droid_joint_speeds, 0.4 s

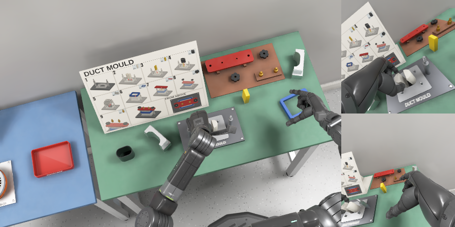R joints -13 28 35 134 48 -74 55, 380 -363 180, 47 57 -67, 77 -64 0, 72, tips 15 -12 123, 15 105 124, 6 43 75, -10 40 69, -21 39 62. L joints 50 5 -61 88 22 -77 53, 499 -96 80, -1 -13 -99, -97 25 -2, 15, tips 16 -26 124, 16 -67 125, 7 -45 63, -10 -43 56, -22 -42 51. Torso joints 364. Base. Camera 45 136 1641, 34 -9 -94, -49 -87 -10

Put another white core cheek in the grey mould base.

[0.07, 0.05, -0.11, -0.08, -0.04, 0.02, -0.04, 0.31, 0.000, 0.012, 0.005, 0.000, -0.026, 0.004, 0.000, 0.000, 0.000, 0.000, 0.000, 0.000, 0.000, 0.000, 0.000, 0.00, 0.00, 0.00, 0.00, 0.00, 0.00, 0.00, 1.00, -0.005, 0.022, 0.008, -0.002, -0.019, 0.008, 0.000, 0.000, 0.000, 0.000, 0.000, 0.000, 0.000, 0.000, 0.000, 0.000, 0.000, 0.000, 0.000]
